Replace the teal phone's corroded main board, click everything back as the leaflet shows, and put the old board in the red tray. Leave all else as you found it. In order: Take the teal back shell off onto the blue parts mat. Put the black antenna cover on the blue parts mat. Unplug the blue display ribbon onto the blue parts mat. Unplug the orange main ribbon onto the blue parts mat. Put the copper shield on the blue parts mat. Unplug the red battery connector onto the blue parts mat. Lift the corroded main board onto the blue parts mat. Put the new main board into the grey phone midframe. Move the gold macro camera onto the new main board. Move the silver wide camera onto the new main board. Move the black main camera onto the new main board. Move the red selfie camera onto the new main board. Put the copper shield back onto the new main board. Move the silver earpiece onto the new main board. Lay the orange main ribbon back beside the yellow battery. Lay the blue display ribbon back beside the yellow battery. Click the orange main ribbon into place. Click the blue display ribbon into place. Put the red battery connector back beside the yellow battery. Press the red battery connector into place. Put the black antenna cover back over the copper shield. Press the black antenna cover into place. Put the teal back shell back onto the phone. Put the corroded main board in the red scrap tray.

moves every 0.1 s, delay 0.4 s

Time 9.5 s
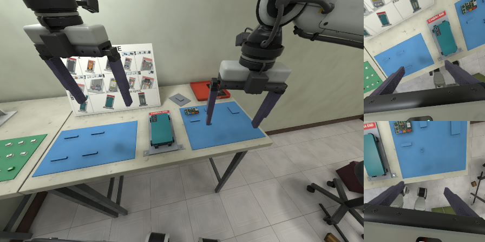C545 R540566314500600500600500491128e604509277 L448551321500600500600500491128e394490269 E505544

hold
B500500504
B501500516
B501500531
L499500500 B502500544
R498500500 L498500499 B502500555
B502500564
B502500569
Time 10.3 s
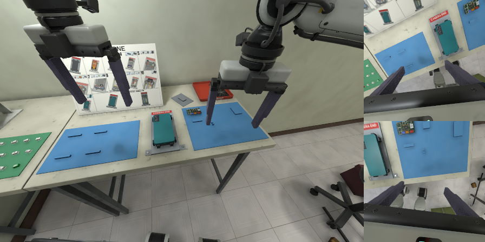C545 R540566314500600500600500491128e605509275 L448551321500600500600500491128e394490270 E505544

B503500570
B503500567
B502500561
B502501552
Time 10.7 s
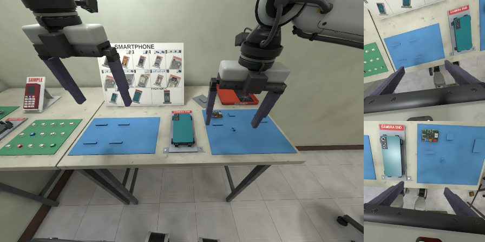C545 R539566314500600500600500491128e604509277 L447551320500600500600500491128e393490268 E505544

B501500540
B501500526
R502500500 L502500500 B500500511
L502500501
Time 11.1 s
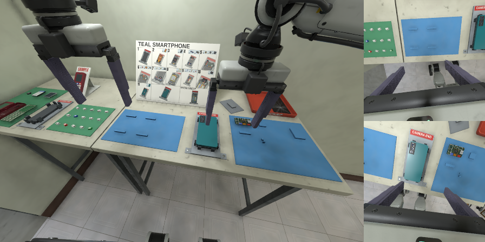C545 R539566314500600500600500491128e605509275 L447551320500600500600500491128e395490270 E505544

hold
hold
hold
E499500
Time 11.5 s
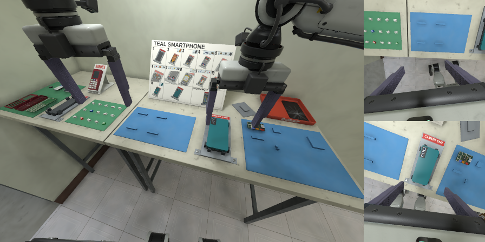C545 R540566314500600500600500491128e604509277 L447551320500600500600500491128e393490268 E505544

E484499
E455497
E423495
E401493
E397493
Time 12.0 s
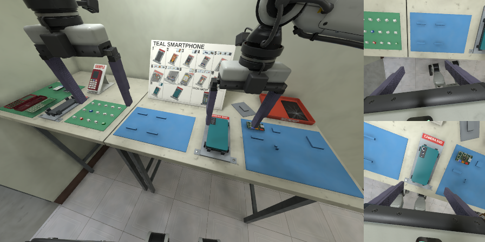C545 R540566314500600500600500491128e604509277 L448551321500600500600500491128e394490269 E505544

E414494
E445496
hold
hold
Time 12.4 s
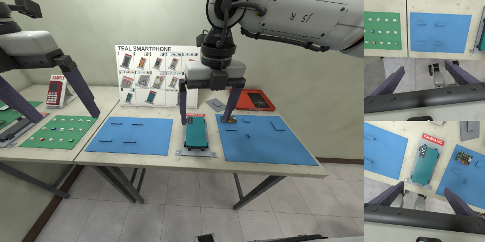C544 R515567321500600500598500519128e588510302 L425551302500600500598500518128e387490238 E489543

hold
hold
hold
hold
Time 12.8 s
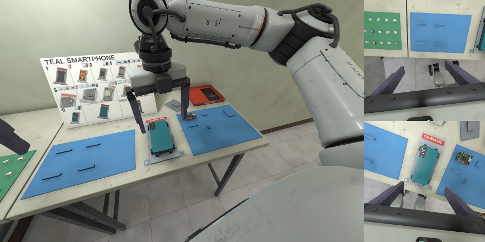C542 R488567320500600500588500547128e562510324 L406552276500600500589500547128e389490203 E472542

R496507506500503500462
R491515512500506500500
R486523519500509500500
R483529522500511500500
R486532519500509500500
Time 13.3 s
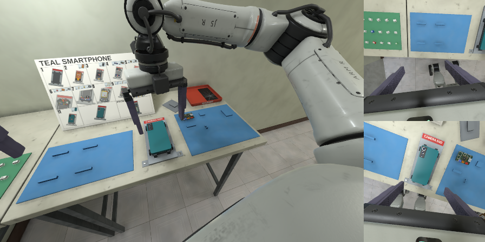C542 R486567320500600500588500547128e561510325 L406552275500600500588500548128e389490202 E472542

R490531514501506501500
R494525508501503501500
R497517503
R499509501
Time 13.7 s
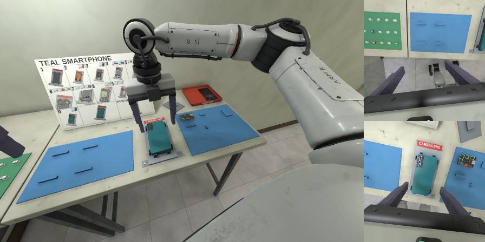C542 R480579328501600499594499534091e556515326 L406552275500600500588500548128e389490202 E472542

hold
hold
hold
R500507500
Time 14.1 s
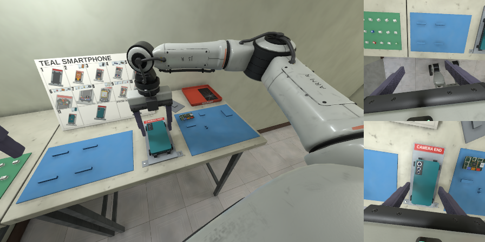C542 R478588331500600500595500531090e553520328 L406552275500600500588500547128e389490202 E472542

R500513500
R500512501
R500507500
hold
R500501500
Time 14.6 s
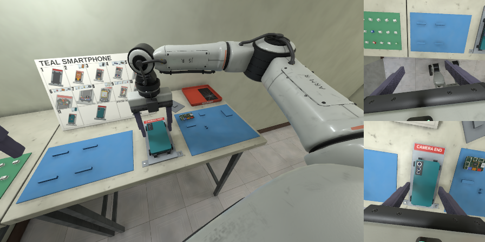C542 R478590331500600500595500531090e553521328 L406552275500600500588500548128e389490202 E472542

hold
hold
R500500500500500500460
R500500500500500500460
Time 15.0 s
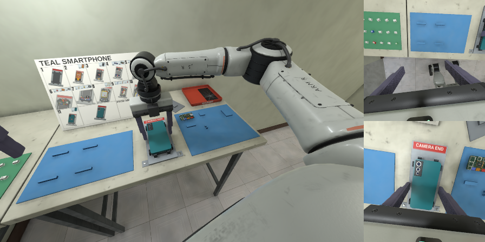C542 R478593331500600500595500531090e553523328 L406552275500600500588500548128e389490202 E472542

R500500500500500500460
hold
R501500500500500500460
R500500500500500500490
R500499500500500500490
R500499500500500500490
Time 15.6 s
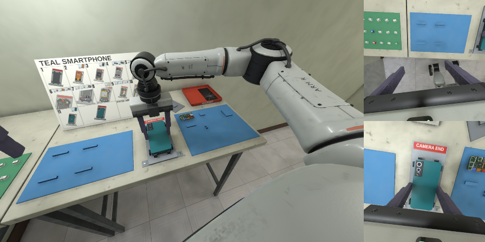C542 R478593332500600500595500531077e553523328 L406552275500600500588500548128e389490202 E472542

R500498500
R500499500
R500498500
R500496500
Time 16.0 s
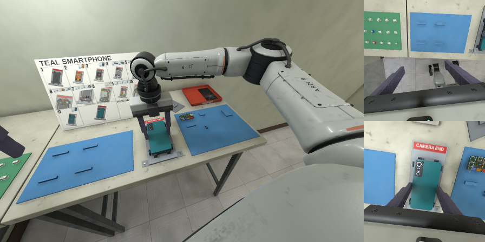C542 R478593332500600500595500531077e553523328 L406552275500600500588500548128e389490202 E472542

R500496500
R500496500e499494499
R500495500
hold
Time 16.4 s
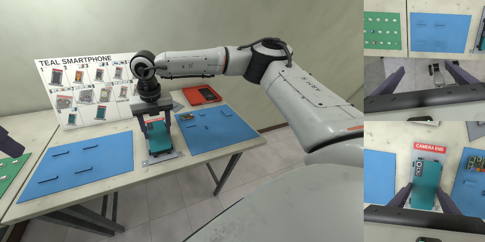C542 R478592332500600500595500530077e553523328 L406552275500600500588500548128e389490202 E472542

hold
hold
R500496500
R502492500
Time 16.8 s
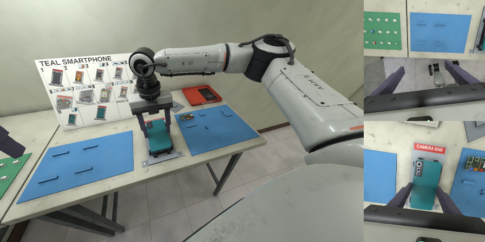C542 R478591332500600500595500531077e553521328 L406552275500600500588500547128e389491202 E472542

R511488501500502500500
R522488502500506500500
R534492504500517500500
R543497505499528499500
R549500505499531499500
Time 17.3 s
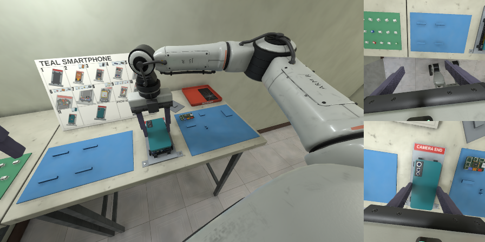C542 R478589332500600500595500530077e553520328 L406552275500600500588500548128e389491202 E472542

R552500506500529499500
R553500506500528499500e549502486
R554500505499529499500e549503482
R553500505499529500500
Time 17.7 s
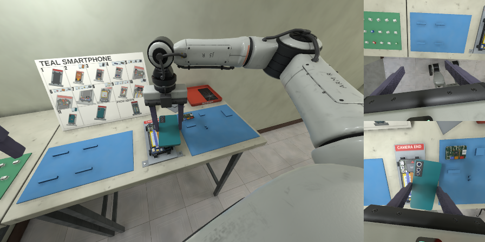C542 R492585333499600500600501506077e567519327 L406552275500600500588500548128e389491202 E472542

R553500506500528499500
R554500506500528499500
R553500506500528499500
R553500506500529499500
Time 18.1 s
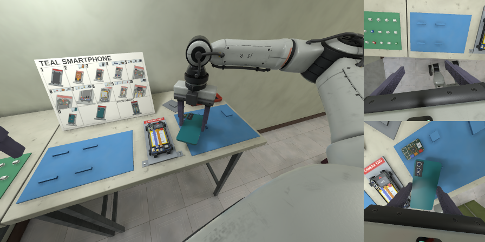C542 R516585335500600500592500461077e590520321 L406552275500600500588500548128e389491202 E472542

R552501505499528499500
R546508505499525499500
R537516505500521499500
R523522503500512499500
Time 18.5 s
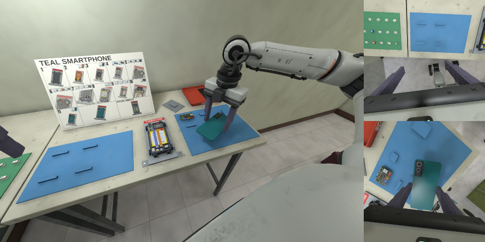C542 R539585338499600500567501426077e609527309 L406552275500600500588500548128e389491202 E472542

R510524501
R502519500
R500512500501500500500
R500507500
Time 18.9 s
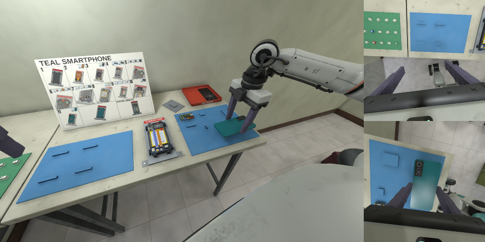C542 R559589340499600500533500406077e620534297 L406552275500600500588500548128e389491202 E472542

R500505500
hold
hold
R500501500500500500513
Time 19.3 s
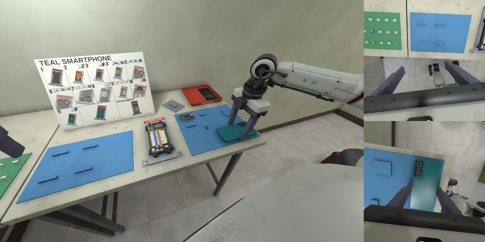C542 R562597340500600500530500405077e622536295 L406552275500600500588500548128e389490202 E472542

hold
hold
hold
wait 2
R500499500
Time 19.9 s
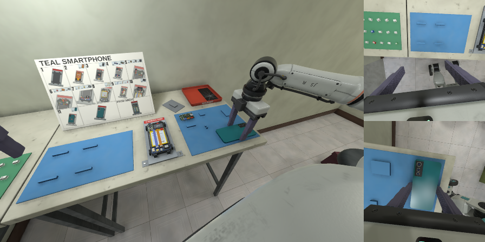C542 R562598340500600500530500405077e622536295 L406552275500600500588500548128e389490202 E472542

R500498500
R500496500
R500492500
R500490500
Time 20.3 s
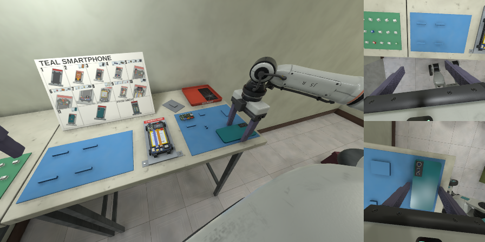C542 R562599340500600500530500405090e622536295 L406552275500600500588500548128e389490202 E472542

R499493500
hold
hold
hold
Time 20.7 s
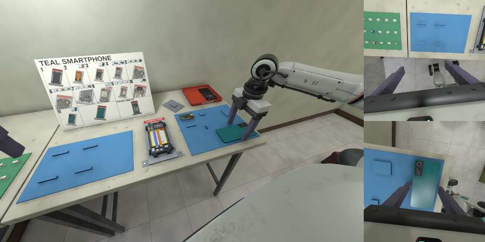C542 R562596340500600500530500405090e622536295 L406552275500600500588500548128e389490202 E472542

R498488501500500500460
R492476501500500500460
R475476502500500500460
R458484502e474480529
R449492503500500500466e467475532
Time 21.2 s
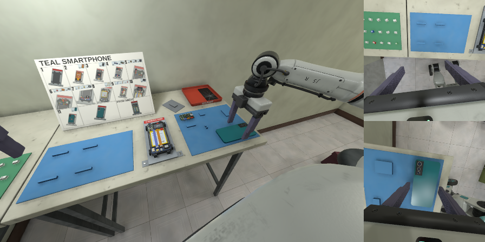C542 R562595340500600500530500405090e622536295 L406552275500600500588500548128e389490202 E472542

R446497504500500500500e464479531
R445500503
R445501503
R445500503
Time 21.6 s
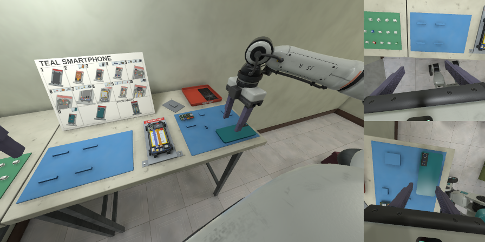C542 R551586341500600500530500405061e615530303 L406552275500600500588500548128e389490202 E472542

R446500503
R445500504
R445500504e451490513
R445500503
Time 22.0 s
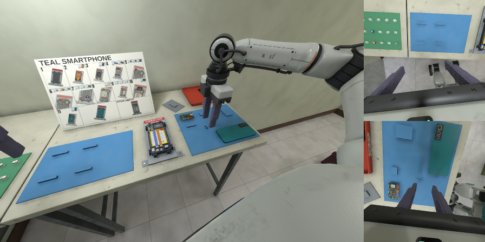C542 R527585343501600500530500405048e597522317 L406552275500600500588500548128e389490202 E472542

R446501503
R449503504
R455505504
R469510502
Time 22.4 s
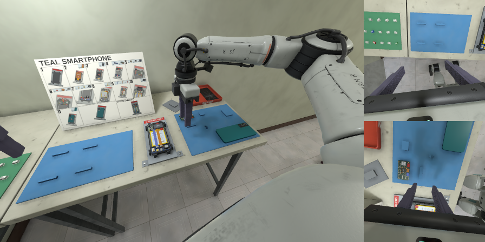C542 R503585344501600500530499405048e575518325 L406552275500600500588500548128e389490202 E472542

R483513502
R494509502
R499503501
hold
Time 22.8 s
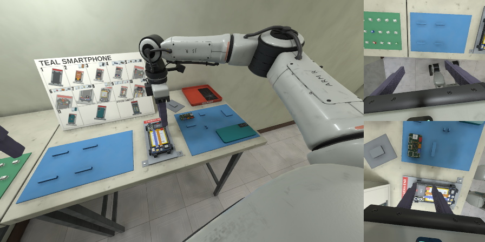C542 R481586345501600499530499405048e553518327 L406552275500600500588500548128e390490202 E472542

hold
hold
R500501501499500500500
R500502501498499500500
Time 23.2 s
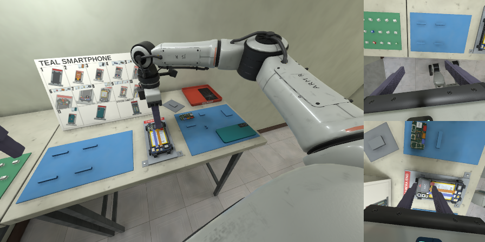C542 R476590346500600500530500405048e548520327 L406552275500600500588500547128e389490202 E472542

R500506501
R500510501
R500509500
R500506500
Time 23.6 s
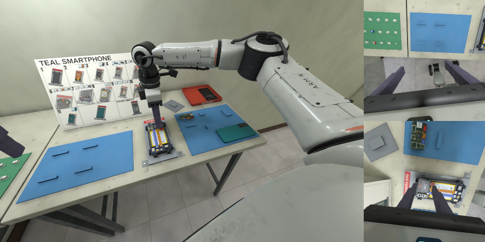C542 R476590346500600500530500405048e549520327 L406552275500600500588500548128e389490202 E472542

R500504500
hold
hold
R500502500500500499460
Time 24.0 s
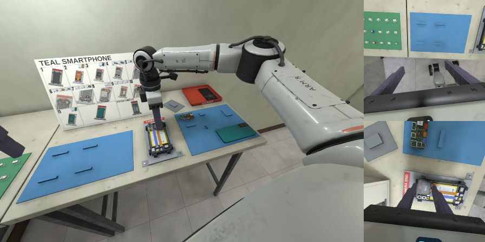C542 R476593346500600498531498405048e548522328 L406552275500600500588500548128e389490202 E472542

R500502500500500499460
R500502500500500500460
hold
R500502501501500500460
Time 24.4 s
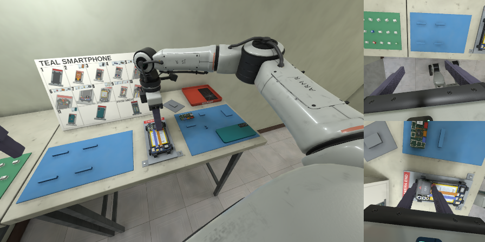C542 R476594346500600498531498405049e548522328 L406552275500600500588500548128e389490202 E472542

hold
R500502501500499501500
R500502500500497501500
R500501500500496500500
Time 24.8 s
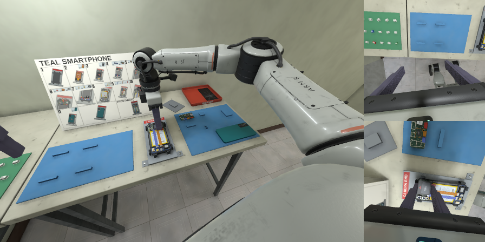C542 R476594346501600498531498405040e548522328 L406552275500600500588500548128e389490202 E472542

R501499500
R501496500
R500493500
R500494500
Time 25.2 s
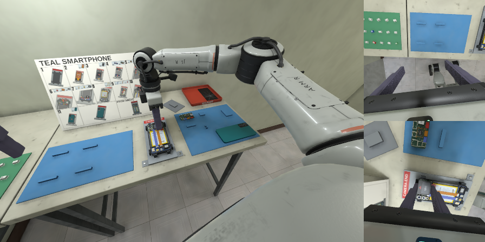C542 R476594346500600498534498406040e548522328 L406552275500600500588500548128e389490202 E472542

hold
hold
hold
R507490499500500500508
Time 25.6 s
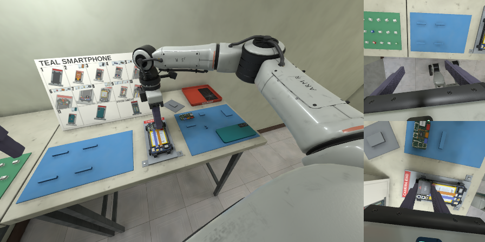C542 R476592346501600498535498406040e548522327 L406552275500600500588500548128e389490202 E472542

R516481497
R528484494
R537494492500501500500
R541499491500502500500e542496497
R542500491
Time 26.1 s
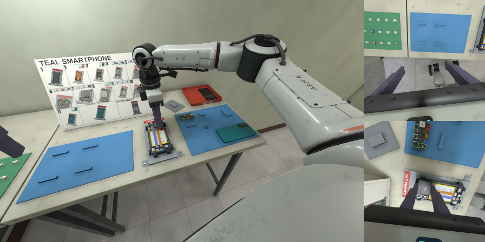C542 R477590346501600498535498406040e549520327 L406552275500600500588500548128e390490202 E472542

R542500490
R542500491500501499500
R542500491
R542500491
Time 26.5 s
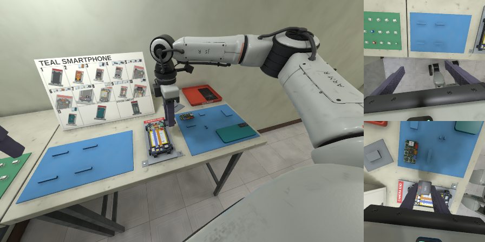C542 R492586343500600499534500406040e565518327 L406552275500600500588500548128e389490202 E472542

R542500491500501499500
R541502491
R537511491500501500500
R531520493
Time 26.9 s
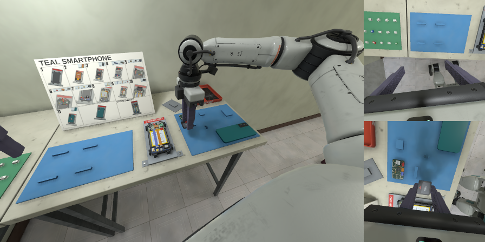C542 R510585339500600500533500405041e584519323 L406552275500600500588500548128e389490202 E472542

R519525496e516509490
R507525499
R501519500
R500512500
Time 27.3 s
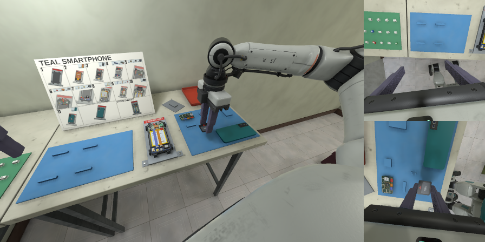C542 R528587334499600501531501405041e601524315 L406551275500600500588500548128e389490202 E472542

R500507500
R500504500
R500502500
hold
